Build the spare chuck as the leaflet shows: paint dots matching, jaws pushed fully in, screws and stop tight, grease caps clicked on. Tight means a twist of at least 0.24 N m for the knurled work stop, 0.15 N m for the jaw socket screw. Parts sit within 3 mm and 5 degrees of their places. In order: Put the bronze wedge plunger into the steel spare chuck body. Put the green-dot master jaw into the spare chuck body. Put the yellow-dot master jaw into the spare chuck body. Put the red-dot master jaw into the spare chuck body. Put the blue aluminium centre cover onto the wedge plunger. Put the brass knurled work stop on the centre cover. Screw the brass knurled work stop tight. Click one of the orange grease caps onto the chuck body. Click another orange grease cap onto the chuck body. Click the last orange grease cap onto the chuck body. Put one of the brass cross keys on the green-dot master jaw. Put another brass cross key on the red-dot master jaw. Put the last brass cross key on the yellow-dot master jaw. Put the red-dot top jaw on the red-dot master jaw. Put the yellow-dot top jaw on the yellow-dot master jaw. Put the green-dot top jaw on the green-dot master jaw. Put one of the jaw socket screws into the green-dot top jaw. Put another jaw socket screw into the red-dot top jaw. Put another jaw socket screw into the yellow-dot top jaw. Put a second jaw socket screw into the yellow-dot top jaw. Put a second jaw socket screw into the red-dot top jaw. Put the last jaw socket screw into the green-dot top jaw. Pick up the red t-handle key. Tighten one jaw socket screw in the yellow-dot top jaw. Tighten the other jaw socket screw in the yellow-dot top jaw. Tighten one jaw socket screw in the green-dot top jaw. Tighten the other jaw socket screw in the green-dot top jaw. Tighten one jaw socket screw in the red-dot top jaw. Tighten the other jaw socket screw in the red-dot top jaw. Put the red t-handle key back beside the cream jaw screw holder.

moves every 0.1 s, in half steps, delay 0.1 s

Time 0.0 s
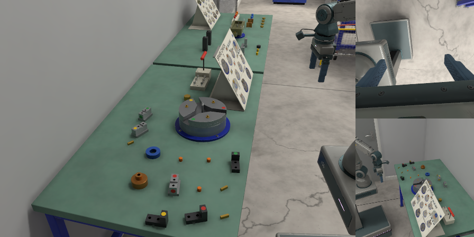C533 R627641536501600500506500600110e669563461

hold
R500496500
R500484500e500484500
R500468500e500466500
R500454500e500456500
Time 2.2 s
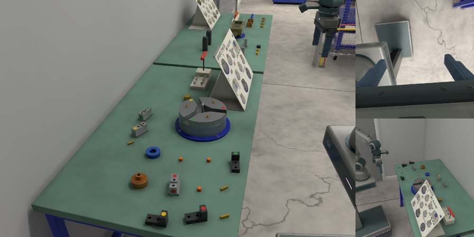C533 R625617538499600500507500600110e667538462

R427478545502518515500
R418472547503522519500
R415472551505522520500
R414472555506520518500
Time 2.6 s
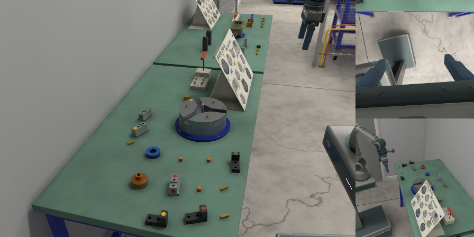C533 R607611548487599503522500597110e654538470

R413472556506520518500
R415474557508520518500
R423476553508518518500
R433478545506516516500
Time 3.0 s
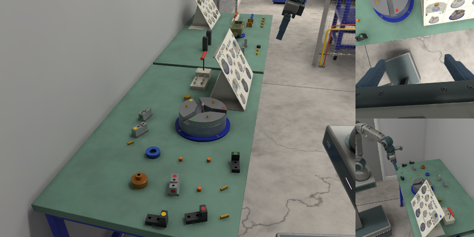C533 R590606559477597509535500594110e645539475

R453484531506512510500
R470490519504506507500
R487494509
R497498503
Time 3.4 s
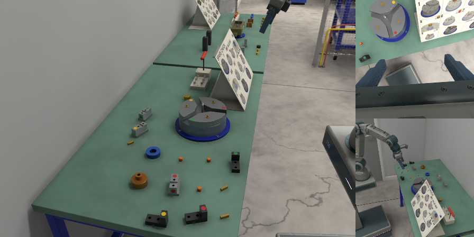C533 R579603566470594515543500590110e638540479

hold
hold
R502502486499498498500
R499506471499494498500
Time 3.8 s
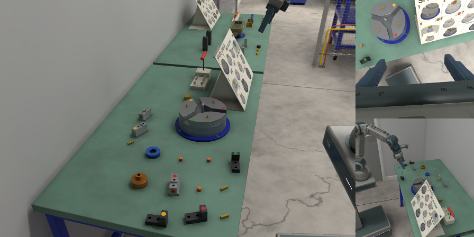C533 R579603566469594515543500590110e638540479

R500510444499486496500
R499514421498478493500
R500516403496474491500
R500518395496472491500
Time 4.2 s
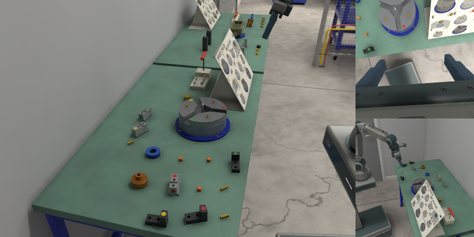C533 R579606549472596509529500596110e646538473

R500518393496472491500
R500518393497472489500
R500520393497472489500
R500520395499470489500
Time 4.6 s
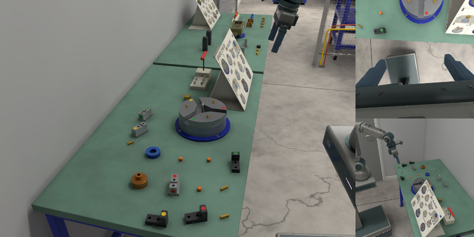C533 R579609529477597503511500599110e655538468

R500518395499470489500
R500518395499472489500
R500520395499472489500
R500520395501472490500
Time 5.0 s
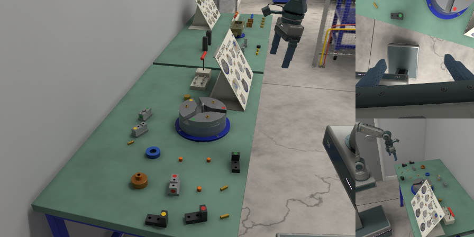C533 R580614503486599498486500599110e665538464

R500518395501472490500
R500518395501472490500
R501518397502470490500
R501518399502470490500
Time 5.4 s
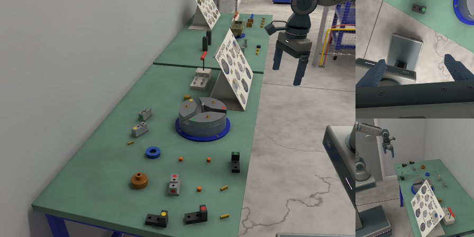C533 R580618480494600498465499594110e668539463

R499516405502474492500
R499516415502478492500
R501512438501484494500
R501506463501490496500
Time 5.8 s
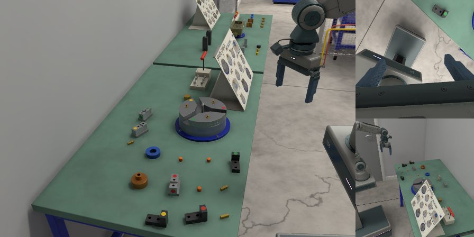C533 R581622462500600500450500586110e666538463

R500502484498494500500
R499500496498498500500
hold
hold
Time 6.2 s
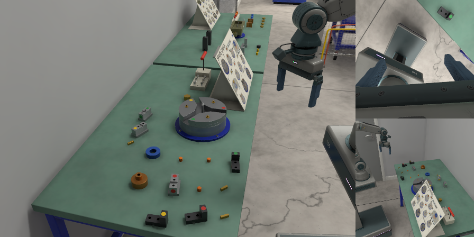C533 R581622460501600500448500585110e665538463

B501500499
B507500492
B517500478
R496502501 B530499461
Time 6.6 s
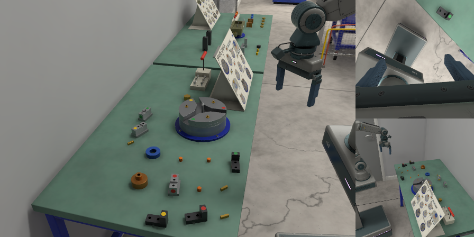C533 R580622461500600500449500586110e664538463

B541498447
R495502503 B549497437
B554497432
B556496430
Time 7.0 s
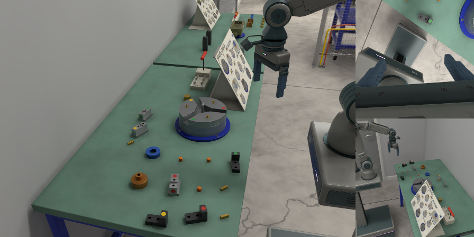C533 R562622479501600500464500593110e648538466

B556496430
B552497435
B546497445
B536498455
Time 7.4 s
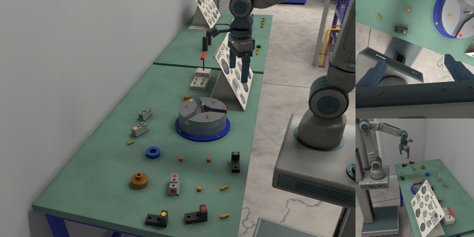C533 R542622507501600500486501599110e621538477

B525499469
B513499486
R503498495
hold
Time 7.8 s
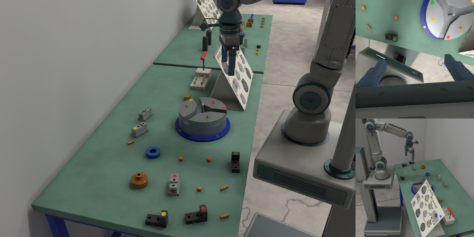C533 R538622516501600499492501600110e615538481

hold
hold
hold
hold
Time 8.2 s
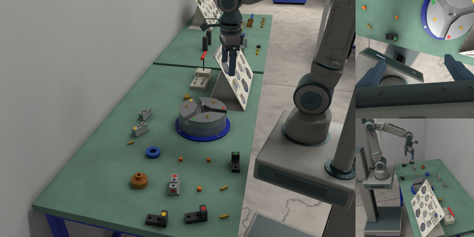C533 R538622515501600500491500600110e615538481

R491506496 B500500500
R476516490
R458532479
R444546467500498500500
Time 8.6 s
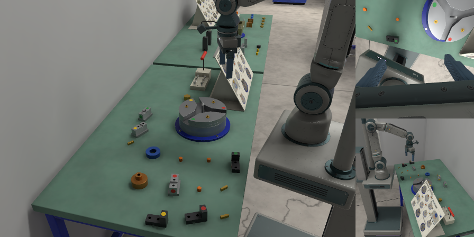C533 R535624513501600500492500600110e613538482

R434556459
R427560453
R425560454500498502500
R425560454500498502460
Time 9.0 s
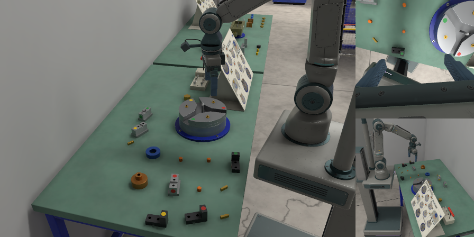C533 R520637504501600500490500600110e599538487

R425560454500498500460
R423560454501498502460
R423562456501498502476
R425562454
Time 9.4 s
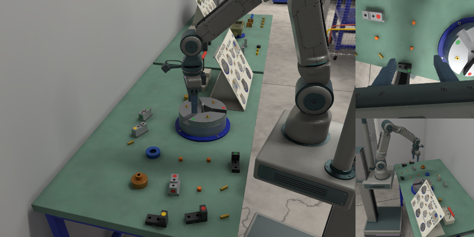C533 R502652492501600500488500599050e574543493

R423560456
R423560456500498502500
R424560456
R424560456500498502500
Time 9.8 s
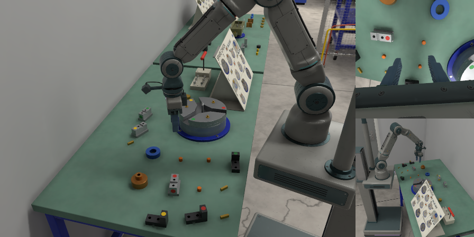C533 R486665482501600500487500599050e555553492

R423560456
R423562454
R425562454500498502500
R426560457
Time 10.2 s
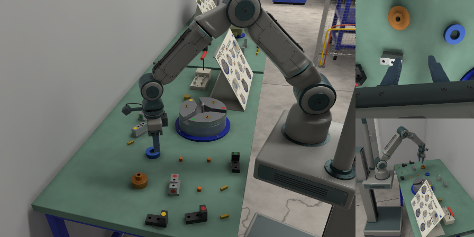C533 R471677472501600500487500599050e541563489

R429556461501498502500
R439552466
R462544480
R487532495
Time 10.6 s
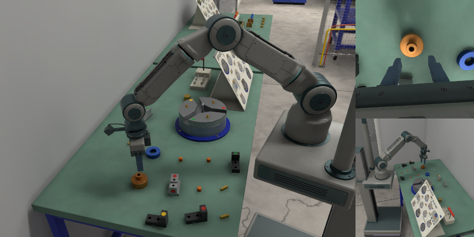C533 R458690464500600500485500599050e528578483

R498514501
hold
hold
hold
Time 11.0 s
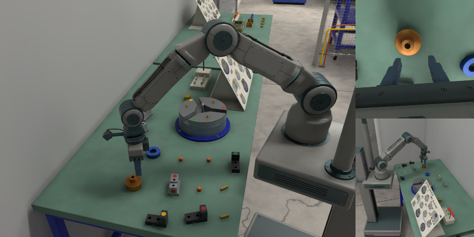C533 R457693464500600500486500599050e526582482

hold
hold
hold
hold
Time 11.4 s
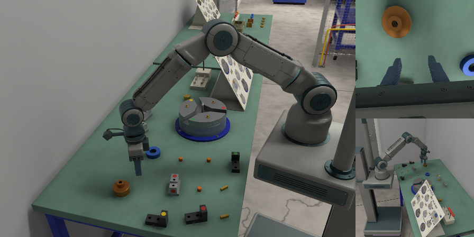C533 R457693464499600500486500599050e526582482

R504490501500500500540
R506476501
R512454503
R516436502
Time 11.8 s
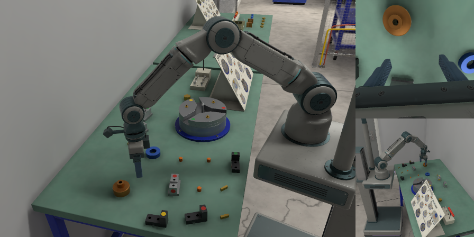C533 R458689464499600500486500599090e527580483

R520426503499500498500
R520422503
R519424505
R518430502
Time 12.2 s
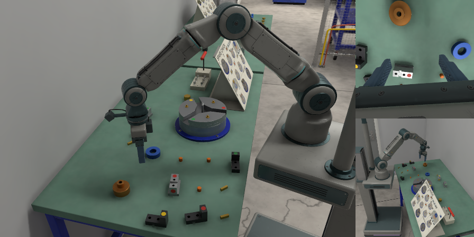C533 R462671465500600500486500599090e536568484

R514448502
R508468502
R504486501
hold
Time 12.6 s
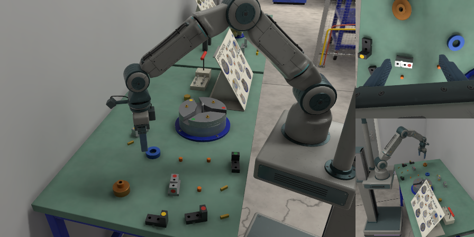C533 R464663465500600500485500599090e540564485

R500500500
hold
R498502500
R494506499500498500500
R487516495
R472530487500498500500
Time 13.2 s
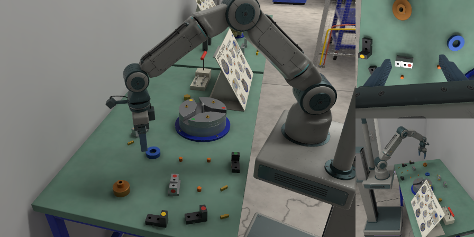C533 R463664465500600500485500599090e539566485

R461544482
R451556475500498500500
R445564472500496500500
R441566473500496502500
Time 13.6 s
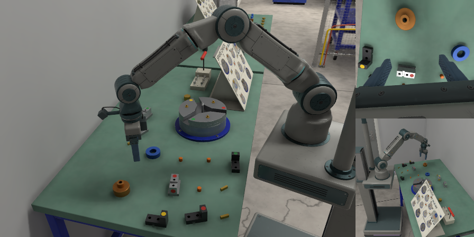C533 R454674460501600500483500599090e528578481

R443566473501496502460
R452560478
R461554482500498502500
R478540490
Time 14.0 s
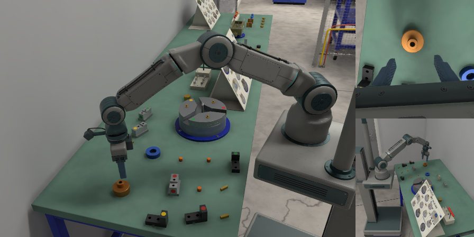C533 R444686455501600501481500598057e521591477

R493526496
R500512500
hold
hold
